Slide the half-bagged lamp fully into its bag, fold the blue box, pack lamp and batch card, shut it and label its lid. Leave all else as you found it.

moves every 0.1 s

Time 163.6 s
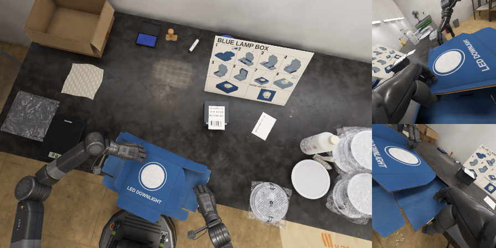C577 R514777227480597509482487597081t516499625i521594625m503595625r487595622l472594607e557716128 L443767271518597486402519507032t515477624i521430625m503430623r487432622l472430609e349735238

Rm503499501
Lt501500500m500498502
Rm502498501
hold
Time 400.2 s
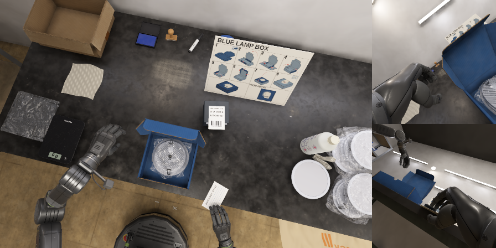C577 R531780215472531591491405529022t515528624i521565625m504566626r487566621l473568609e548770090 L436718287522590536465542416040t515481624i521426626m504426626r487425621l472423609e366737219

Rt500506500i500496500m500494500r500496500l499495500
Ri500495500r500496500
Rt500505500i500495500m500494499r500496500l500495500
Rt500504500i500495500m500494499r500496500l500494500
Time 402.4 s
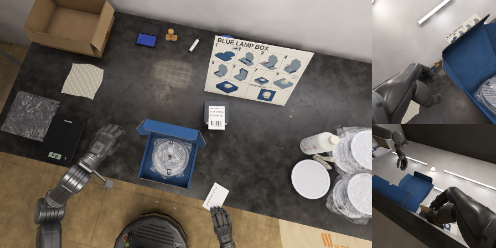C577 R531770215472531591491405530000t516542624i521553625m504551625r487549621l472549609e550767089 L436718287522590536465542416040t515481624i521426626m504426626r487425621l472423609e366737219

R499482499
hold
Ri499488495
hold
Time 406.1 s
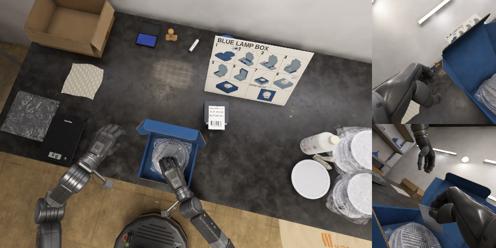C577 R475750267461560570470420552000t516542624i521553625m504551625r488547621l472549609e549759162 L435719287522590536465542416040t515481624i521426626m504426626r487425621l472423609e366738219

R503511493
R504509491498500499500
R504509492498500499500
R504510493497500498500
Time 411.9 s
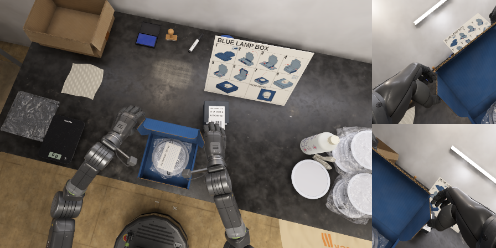C577 R519718291494590542502458591040t514519625i521574626m504575625r487575621l473576610e548722184 L454718305523591536465542417040t515481624i521426626m504426626r487425621l472423609e386730224

R481500504500493500500 L516499496500507499500
R482500503500490500500 L515500495500510499500e503497501
R483499502500486500500t502500499 L514499494500514499500
R487498500500487500500 L510499495501513500500
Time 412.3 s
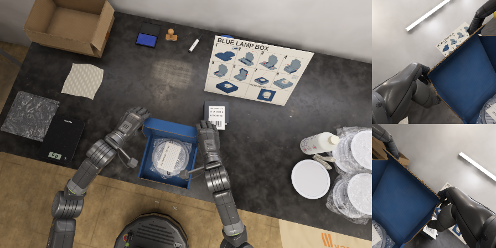C577 R512718292488591540488458590042t513517624i521574626m504575625r487575621l473576610e545722186 L460718304528590532452542423042t513482624i521425626m504426626r487425621l472423609e387729225

R493498499501492500500t504502499 L506498496501508500500t503499501
hold
Rt505504500 Lt504497501
Ri500500499 Lt504496500
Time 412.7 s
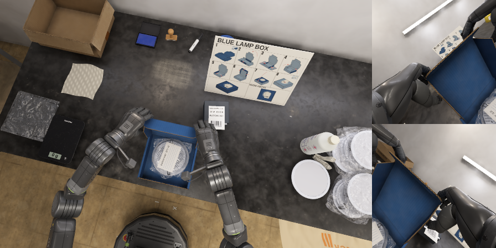C577 R511718292486590540484458589043t513516624i521574626m504575625r487575621l473576610e545722186 L461718303529590531449542425042t513483625i521425626m504426626r487425621l472423609e387728225

Rt505505500
Rt505506500
Rt503505500i500498500m500499500 L500499499t504496499
Rt502509499i500496500m500498499 Lt504496499i499501499
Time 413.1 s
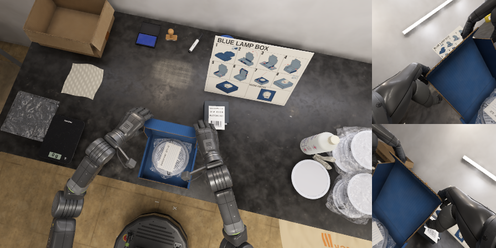C577 R511718292486590540484458589042t514518624i521574625m504574625r487575621l473576610e545722186 L461718303529590531449542425042t514482625i521425626m504426626r487425621l472423609e387728225

Rt502511499i500494500r500494500l500494500 L500499498
R496500491500500500500t502509499i500496500 L499501490500501500500
R492502481499499500500t502507499m500498500r500494500l500494500 L498503480499503500500t504495499i500501500
R490505473500498500500t503504500r500496500 L497505472499503500500t504496500
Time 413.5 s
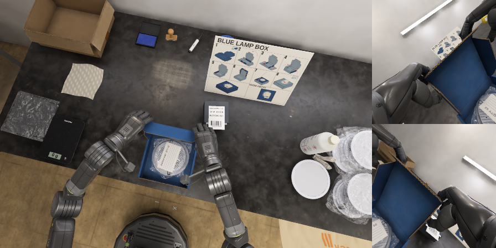C577 R510719290486591540484458589036t512521624i521571625m504573624r487569621l473571610e547723185 L461719300530591530447542426040t515481624i520426625m504426626r487425621l472423609e386730224

R490506470501498501500t503502500 L496506470500502499500i501500501
R490507470502499501500l500498500 L495507469502501498500
R491508470503500501500t503500500i500503500m500502500r500508500l500507500 L494508469503501498500
R491509471503500501500 L494510470503500498500
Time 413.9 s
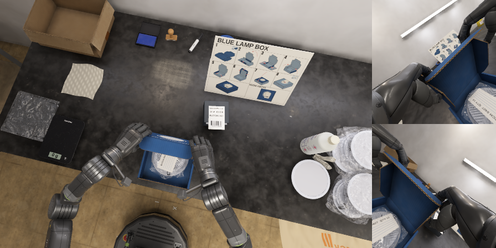C577 R507722277485589543482455588036t511521624i521571625m504572625r487571621l473572610e553729178 L459723288532589532446545429039t515480624i521426626m504426626r487425621l472423609e379738222

R492511471503500501500t504498501i500504501m500503501 L494511471502500497500
R492514472504500501500t505498501e514515479 L494514472502500497500
R492516473504500501500t506498501i500501500 L494515473503500497500t504499500
R493519474504500501500t507499501 L494518475503499497500
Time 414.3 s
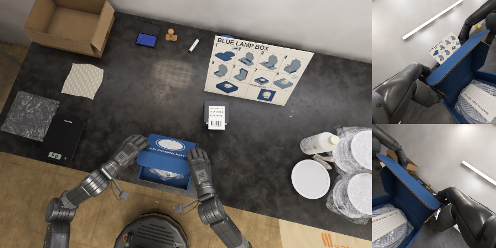C577 R505728267484587547482450585040t511519624i521574626m504574625r487575621l473577610e559735170 L457728277535587535448550431039t515480624i521426626m504426626r487425621l472423609e373746217

R493520475504500502500t508499501 L494519476503499497500
R495522477504500502500t508500500 L493521478503500497500t504499500
R495523478504500501500 L493522479504500497500
R496522481504500501500 L494521482t503500500
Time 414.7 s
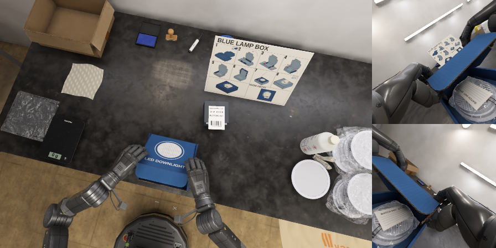C577 R503736259483584552483446582041t515518624i521574625m504574625r487575621l473577610e562742161 L455737270538583540450555433039t515480624i521426626m504426626r487425621l472423609e366755210

R497519485503500501500t506500500 L495519486502499498500t503500500
R498515489503500501500t505501500 L496514490502500498500
R498512492 L497512493502500498500
R497510493 L498509494t503500500
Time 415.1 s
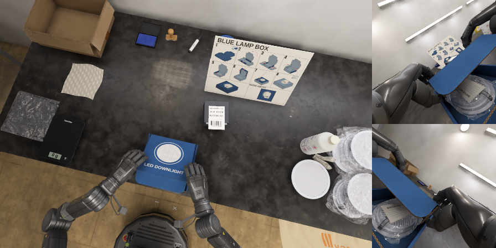C577 R503742255482582555483443580040t517519624i521574625m504574625r487575621l473577610e563747155 L454742266540582542451557435039t515480624i521426626m504426626r487425621l472423609e363761204

R497509494501501501500t503501500 L498509494501499499500
R498506495 L498506495
R498503497501500500500
R499499498501500500500t502501500
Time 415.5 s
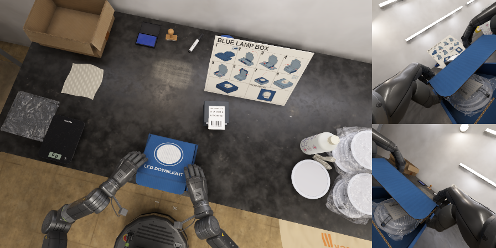C577 R502744254482581556483442580040t516519624i521574625m504574625r487575621l473577610e563749153 L453745265540581542451558435040t515480624i521426626m504426626r487425621l472423609e362763202

R499499499
hold
Lt502500501
R498501497 L499500498501500499500
R497506493501501500500t502501500 L497506494
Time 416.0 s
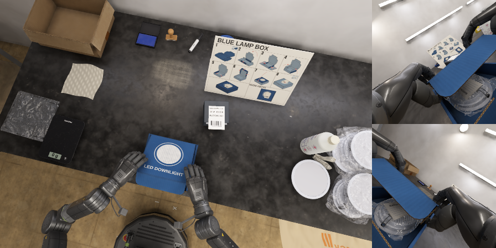C577 R502745254482581556484442579040t516519624i521574625m504574625r487575621l473577610e563749152 L453745265540581542451558435040t515481625i521426626m504426626r487425621l472423609e362763202

R496511488502501500500 L494511490501501499500t502500500
R496514485502501501500t502500500 L493514488501501499500
R497512486502501501500 L493513490503500497500
R498507491 L494513496507500494500
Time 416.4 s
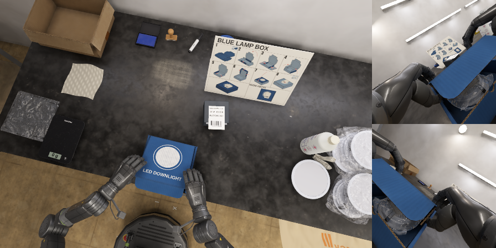C577 R501749249482580558485440578040t515520624i521574625m504574625r487575621l473577610e563753147 L451750261542579544452561437041t515481625i521426626m504426626r487425621l472423609e358766196

L494512502511500491500
L494513505512500491500t502499499
L495514505510500492500
R499499499 L496514504507499495500i499502499
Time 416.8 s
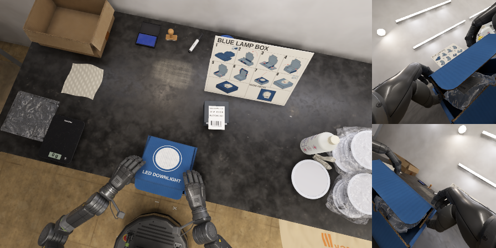C577 R501750249482579558485439578042t515518624i521574625m504574625r487575621l473577610e563754146 L450754263551567554459574447042t516481624i521424626m504425626r487425621l472423609e355773186

R502496498 L496513502i499503499
R510488494t502503500 Lt501499500m499501499
R514478489 L499504501t500499500i500502500r500503500l501503500
R508469485t499501500 Lt500496500i500504500m500503499r500505500l501505500
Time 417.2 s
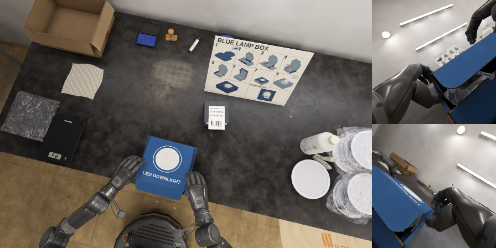C577 R504746247482579558485439578039t517520624i521574625m504574625r487575621l473577610e566751144 L449756263552564557461577449040t516480624i521423625m504426625r488425621l472423609e355775182

R495467485499501500500e507483507 Lt500492499i500506499
R480471487496502499500t498499500 Ll500503500
R470479490492503497500 Lt500495500m500503500r500502500l500502500
R463488493489504496500 Lt501499500i500503500m500502500l500502500
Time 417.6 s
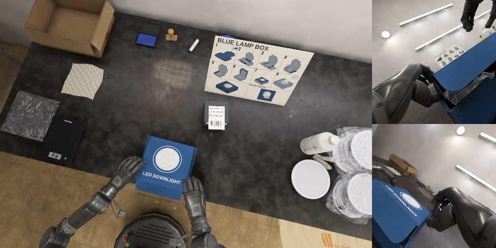C577 R499736241484582555486443581040t515520624i521574625m504574625r487575621l473577610e565746152 L449757263552564557461577449034t514475623i521425625m504427625r488430621l473428609e355775182

R460492495488505496500 Lt501501500i500502500m500501500
R459495495488505496500 Lt501502500
R459496495488505496500 Li500501500
R459498496488505496500 Lt501502501
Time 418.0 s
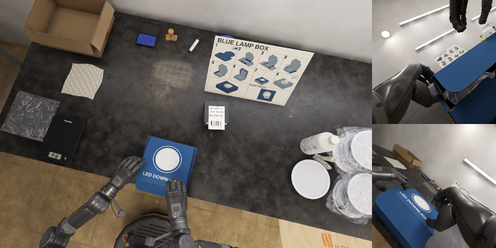C577 R484734239492591541489458590040t515519624i521574625m504574625r487575621l473577610e553743172 L449757264552564557461577449035t514476623i521426625m504428625r488431621l473430609e355775182

R460501498489504497500 Lt501503501
R465507502492503498500
R472513505496502498500e475498517 Li499500500
R481513506
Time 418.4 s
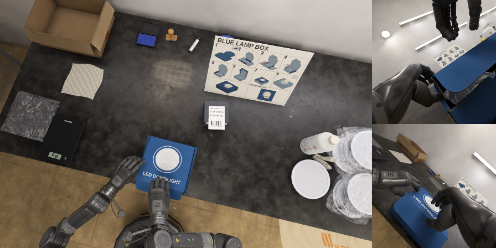C577 R470737239497595531492469595040t515519624i521574625m504574625r487575621l473577610e538740185 L449757264552564557461577449035t515476624i521425625m504428625r488431621l473430609e355775182

R488509504500500500500 Lt500504500m500499500
R495505502 Lt500502500i500501500m500501500r500502500l500501500
hold
hold
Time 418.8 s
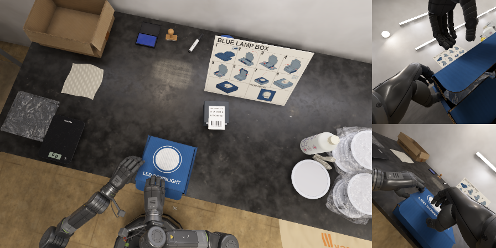C577 R466740241498595531492469595040t515519624i521574625m504574625r487575621l473577610e536741186 L449757264552564557461577449035t515476624i521425625m504428625r488432621l473430609e355775182

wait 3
R501498499
hold
Lt500503501
R501499499
hold
hold
R499505497t500496500i500504500m500504500r500503500l500504500
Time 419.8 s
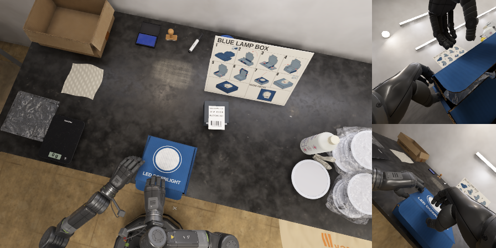C577 R467739241498595531492469595040t515519624i521574625m504574625r487575621l473577610e536741186 L449757264552564557461577449035t515476624i521425625m504428625r488433621l473430609e355775182

R498510496501500500500t500494500i500506500m500506500r500506500l500506500
R497514496
R497513496503501500500
R498513497507501501500
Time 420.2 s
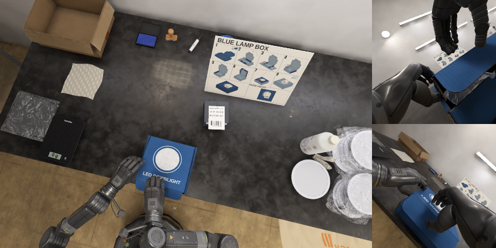C577 R465744240498595532493468594051t515514624i521580625m504580626r487581621l473582610e536744184 L449757264552564557461577449035t515476624i521425625m504428625r488433621l473430609e355775182

R500512498512501501500
R502512500516500501500
R503510502518500501500
R504509504518500501500
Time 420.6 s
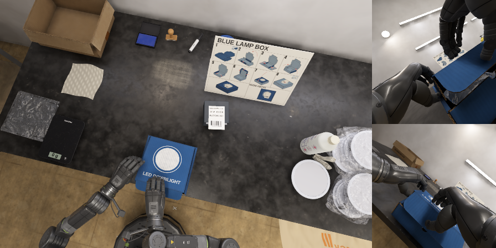C577 R466749241497586550494450586052t515513624i521580625m504580626r487581621l473582610e540751178 L449757264552564557461577449034t514476624i521425625m504429625r488433621l473430609e355775182

R504508505515500501500
R503508507509500501500e508507489
R503507509 Lt501504500m500497500r500492500l500493500
R503506511500500500500
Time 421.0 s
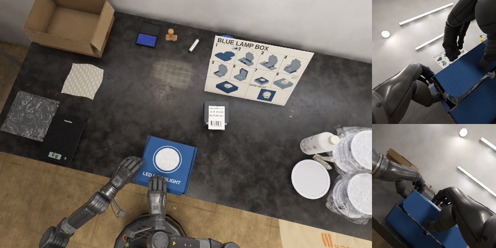C577 R467751244496579562495438579052t515513624i521580625m504580626r487581621l473582610e543754173 L449757264552564557461577449034t514476624i521426625m504429625r488432621l473429609e355775182

R503505510498500500500
R503503507
Lt501505501
Lt501506501
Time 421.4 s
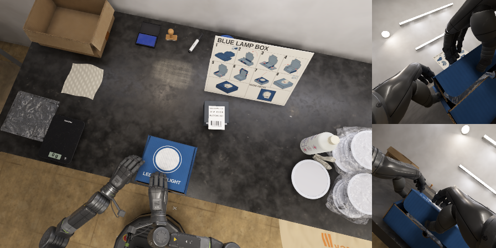C577 R467753246495580560495440580053t515512624i521580625m504580626r487581621l473582610e543754173 L449757264552564557461577449035t515476623i521426625m504426625r488425621l473424609e355775182

hold
Rt499502500 Lt501507501
R500501500 Lt501508501
R500504500499500499500 Lt501509501
R500506500497500499500
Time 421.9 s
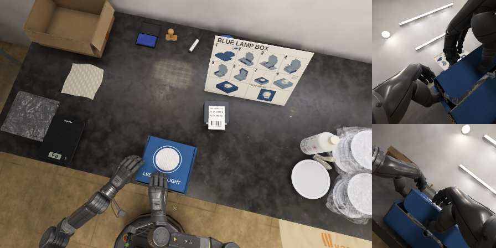C577 R467754246496581559494441580052t515513624i521580625m504580626r487581621l473582610e543754173 L449757264552564557461577449036t515477624i521426625m504426625r488425621l473424609e355775182

R500507501497500500500t499502500 Lt501510501
R501506501496500500500
R500506501494500500500 Lt501511501
R500505502490500499500 Lt502511501
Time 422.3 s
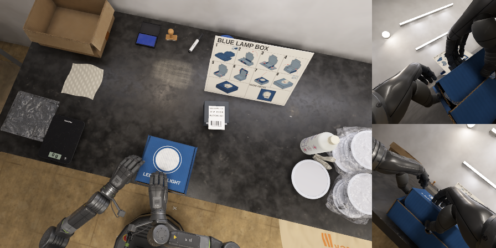C577 R467756246496584553494446584054t515512624i521580625m504581625r487581621l473582610e542754174 L449757264552564557461577449037t515478624i521426625m504426625r488425621l473424609e355775182

R499504502486500499500t499503500 Lt502511501
R500503502486500499500 Lt502512501
R500502501
Rt499505500
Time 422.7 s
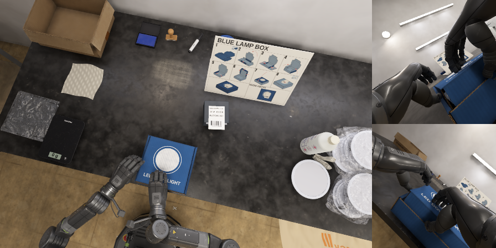C577 R467758246497591541494458591053t515512624i521580625m504581625r487581621l473582610e540751177 L449756264552564557461577449038t515479624i521426625m504426625r488425621l473424609e355775183

Lt501512501
R500500500499500500500
Lt501513501
Rt500505500m500499500
Rt500502500i500504500m499502500r500503500l500504500 L500501499
R500501498t500495500i500511500m499509500r500509500l500509499 L497496500
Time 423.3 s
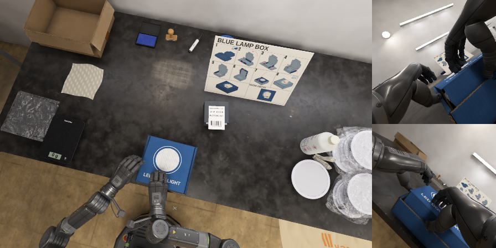C577 R467757246497591541494459591054t515512625i521581625m504581625r487582621l473584610e540751178 L449756264552564557461577449039t515480625i521426625m504426625r488425621l473424609e355775183

R500500497t500491500i500514500m499513500r500510500l500509498 L492490501t501513500
R499499496t500489500i500509500m500510500 L487487503e484486507
R499498496t500493500i500502500m501503500l500503499 L484486503e481484506
R499499495l500501500 L483486503t499495500e481484504
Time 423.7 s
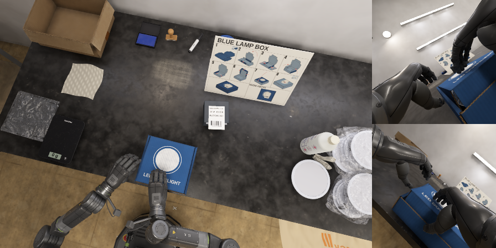C577 R467758246497591541494459591076t515502625i521593625m503593625r487591621l473593608e540751178 L444753265552564557461576449051t516492625i521426625m504426625r488425621l473424609e350771185

R500499495i500498500 L483486503t499490500e483486503
R502501493498503500500e499498502 L483487504e483485502
R503503492496506500500t500501500l499500500 L484488504t499494499e484486502
R504505493494507500500 L490492502
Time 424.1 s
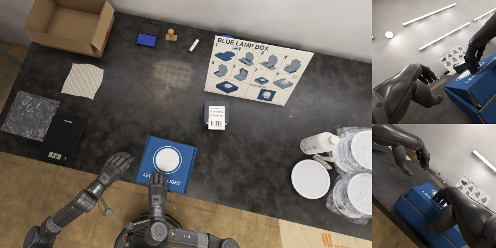C577 R467758243499592539497461592076t515502625i521592625m504592625r487591621l473593608e540751178 L438748266552564557461577449041t515482625i521426625m504426625r488425621l473424609e343765185

R504508493493506500500 Lt500498500
R503509495493504500500m500498500
R502510497493502500500l500502499 L501499499
R501510498493501500500i500498500m499497500
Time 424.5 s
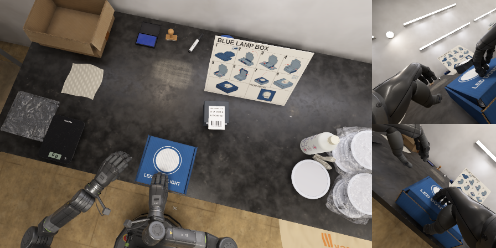C577 R468762242501595531502469595076t515502625i521592625m505594625r487591621l473591608e538752179 L437747267552564557461577449040t515481624i521426625m504426625r488425621l473424609e342764185

R501510498493501500500m499496500
R501507499
Ri500501500
Ri500501500m500495500
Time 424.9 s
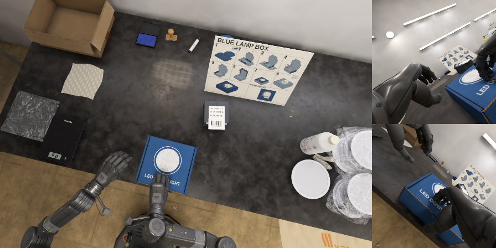C577 R468765241501597525503475597075t515502625i521591625m504593625r487591621l473590609e537752179 L436747267552564557461577449039t515480624i521426625m504426625r488425621l473424609e342764185

hold
hold
Rm499495500
L501498499
Rm499494501 L502498499
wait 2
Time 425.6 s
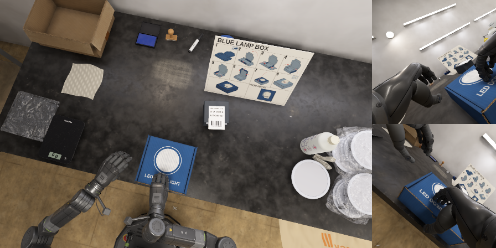C577 R468765241501597525503475597074t515502625i521591625m503592625r487591621l473590609e537752179 L437747267552564557461577449039t515480624i521426625m504426625r488425621l473424609e343764186

Rm500495500
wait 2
R503484500
R507469502501500500500m501495500
R516461505506500500500m501500500
